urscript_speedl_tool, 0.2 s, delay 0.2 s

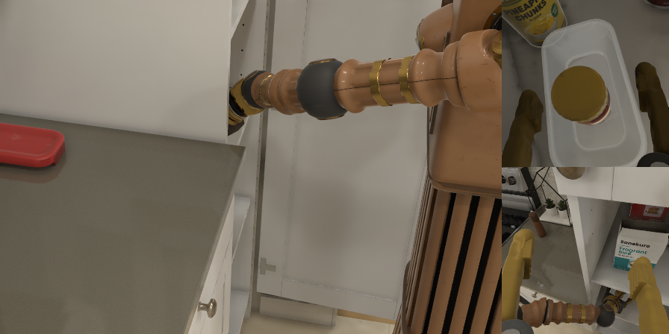R 99 391 1336, -91 35 -20, -9 32 94, 100. L -87 920 1424, -68 67 30, 41 0 91, 99. Camera 1768, 3 58 82, 100 -4 0

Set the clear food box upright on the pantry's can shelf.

speedl(in_tool([0.000, 0.000, 0.000, 0.00, 0.00, 0.00]), a=5) # right
rq_move(0) # right
speedl(in_tool([-0.001, 0.003, -0.035, 0.00, 0.00, 0.00]), a=5) # left
rq_move(0) # left
